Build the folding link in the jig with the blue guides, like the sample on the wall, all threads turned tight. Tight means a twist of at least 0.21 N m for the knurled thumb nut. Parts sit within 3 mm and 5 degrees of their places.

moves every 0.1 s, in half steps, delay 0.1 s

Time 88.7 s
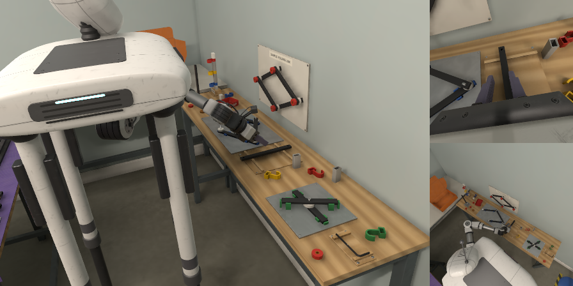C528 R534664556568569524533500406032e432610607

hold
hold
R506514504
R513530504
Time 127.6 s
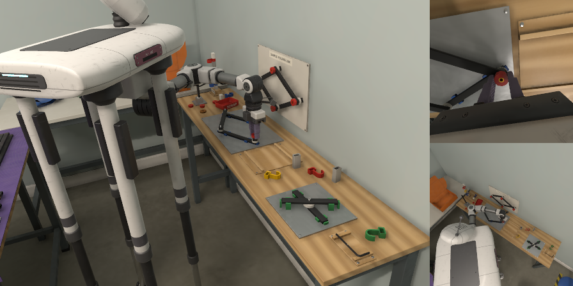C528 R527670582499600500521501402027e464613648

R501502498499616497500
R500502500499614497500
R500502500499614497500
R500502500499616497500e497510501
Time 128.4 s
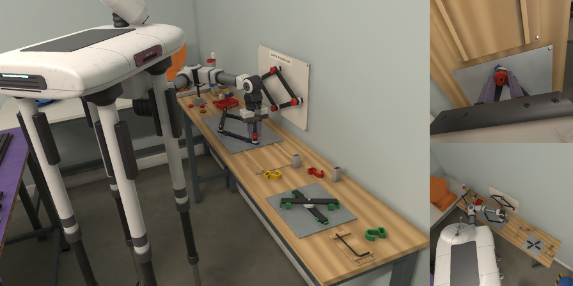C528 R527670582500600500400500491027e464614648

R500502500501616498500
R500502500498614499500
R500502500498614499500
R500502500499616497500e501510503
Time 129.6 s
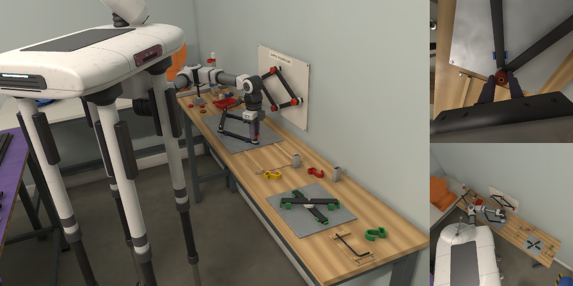C528 R527670582500600500560500580027e464614648

hold
R500502500500496500510
R500502500500484500500
R500502500500448500500e496508503
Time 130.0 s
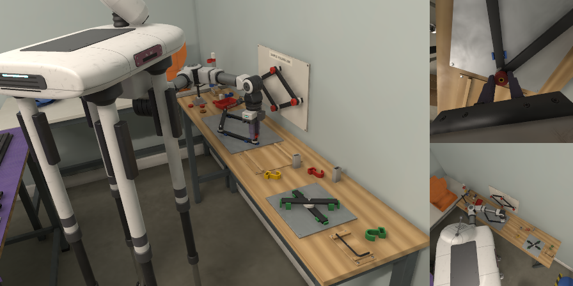C528 R527670582499600500560500580027e464614648

R500502500500408500500
R500502500498388499500
R500498500497386501500
R500500500499386502500e502502501
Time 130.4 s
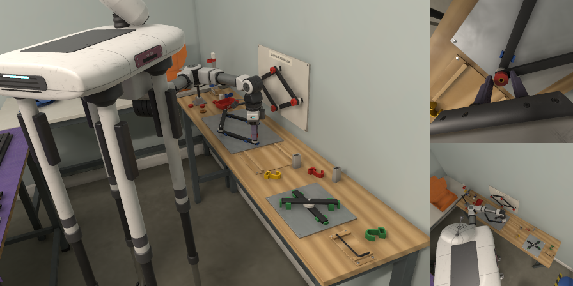C528 R527670582500600500498500600037e464614648

R500500500499386502500
R500500500499386502500
R500500500499384502500e499500502
R500500500499384502500
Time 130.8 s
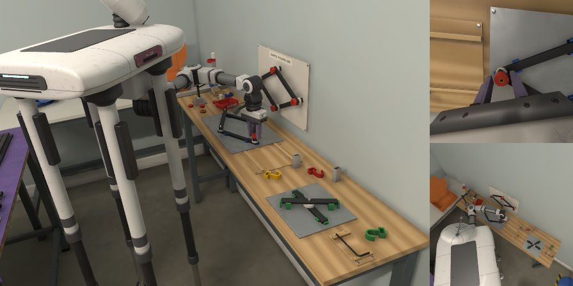C528 R527670582500600500424500565037e464614648

R500500500500386500500e501504503
R500500500500386500500
R500500500499386502500
R500500500499386502500
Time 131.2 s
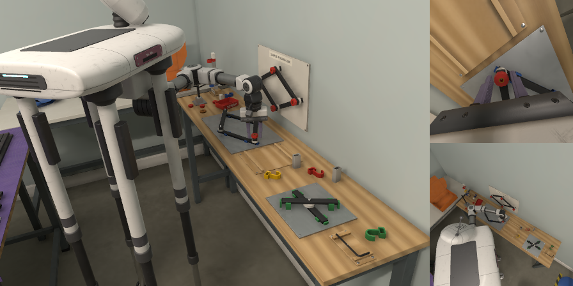C528 R527670582500600500401500487037e464614648

R500500500499386502500e499500502
R500500500500386500500
R500500500500386500500
R500500500499386502500e502502501
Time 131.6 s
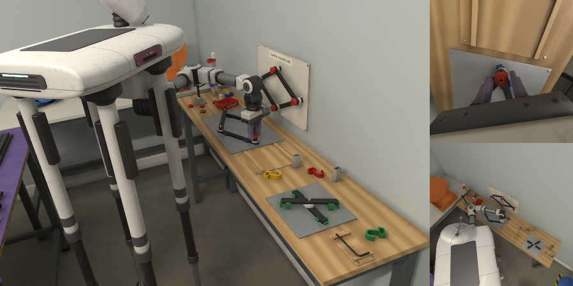C528 R527670582500600500444500417037e464613648

R500500500499386502500
R500500500500386500500
R500500500500386500500e500500500
R500498500499386502500
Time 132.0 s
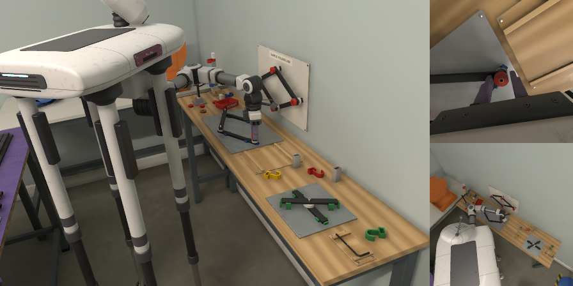C528 R527670582500600500524500403037e464613648

R500500500499386502500
R500500500500386500500e502502501
R500500500500386500500
R500500500499386502500
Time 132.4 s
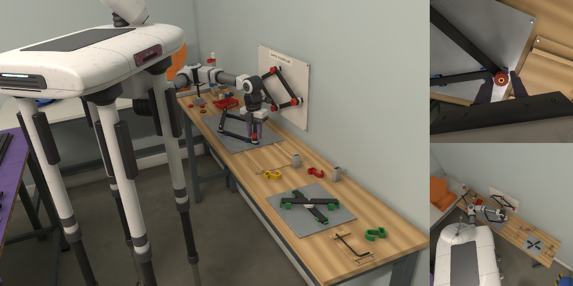C528 R527670582500600500588500453037e464614648

R500500500499392502500
R500500500500432500500
R500500500500474500500
hold
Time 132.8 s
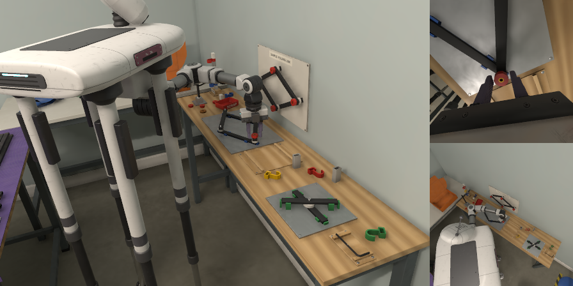C528 R527670582500600500599500513037e464613648

hold
R500500500500502500463
hold
hold
hold
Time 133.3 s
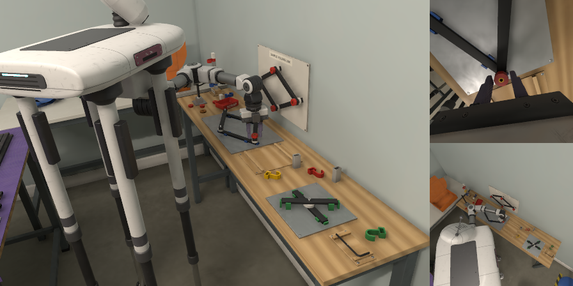C528 R527670582500600500599500513037e464613648

hold
hold
R500500500500508500500
R500500500500546500500
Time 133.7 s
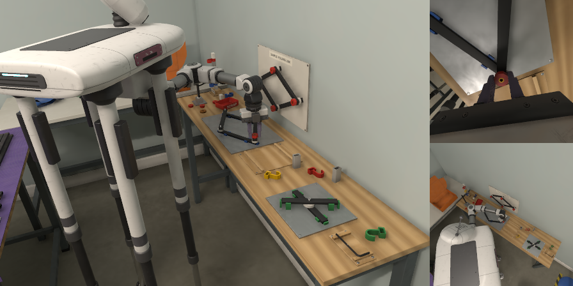C528 R527670582500600500599500513027e464613648

R500500500501588498500
R500500500501610498500e500508500
R500500500501616498500
R500500500499616497500
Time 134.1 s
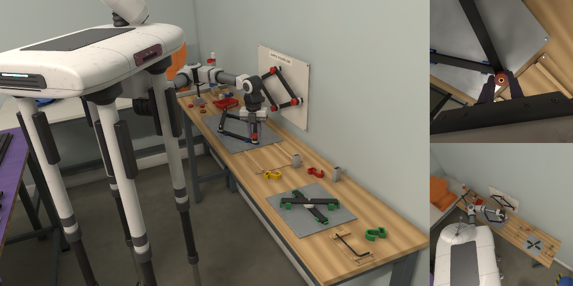C528 R527670582500600501587500451027e464613648

R500500500499614497500
R500500500500614500500
R501500498500616500500
R501500498501616498500
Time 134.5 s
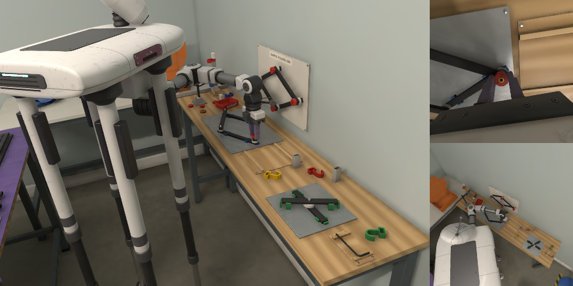C528 R527670582500600500521500402027e464613648

R500500500501614498500e500508500
R500500500501614498500
R500500500500616500500
R500500500500616500500
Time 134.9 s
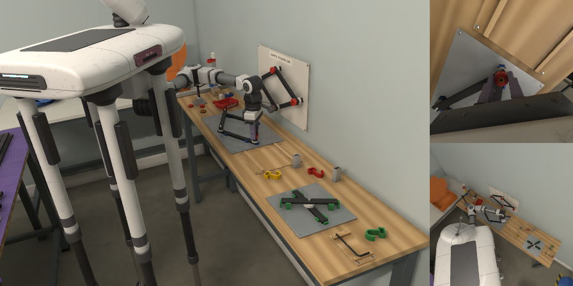C528 R527670582500600500441500419027e464614648

R500500500501614498500
R500500500501614498500
R500500500501616498500
R502500501500616500500
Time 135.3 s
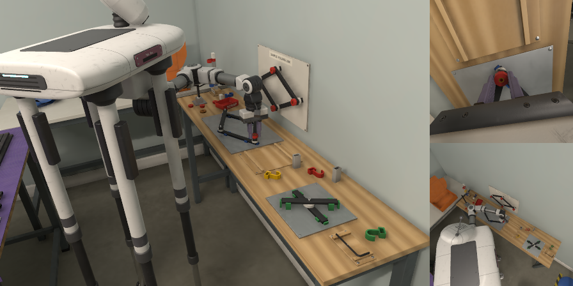C528 R527670582500600500400500491027e464614648

R502500501500614500500
R500500500499614497500e498506504
R500500500499616497500
R500502500499616497500
